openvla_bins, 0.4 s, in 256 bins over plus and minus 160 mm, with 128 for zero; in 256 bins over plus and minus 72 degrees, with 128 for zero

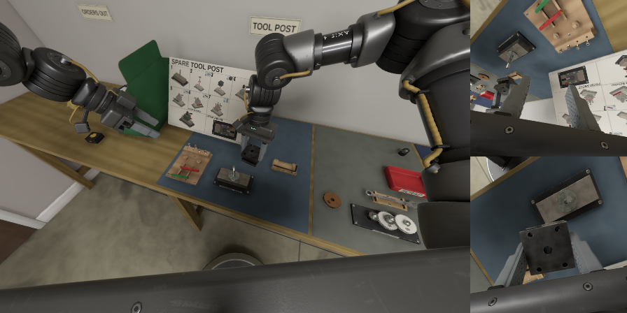R 58 -12 537, -7 76 64, -84 -39 37, 56. L -244 -86 470, 53 35 77, -37 -73 58, 50. Base. Head -4 51. Camera 559, 0 -62 -78

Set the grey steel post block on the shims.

87 143 122 126 112 116 106 128 128 128 128 128 128 117 128 128 128 128 128
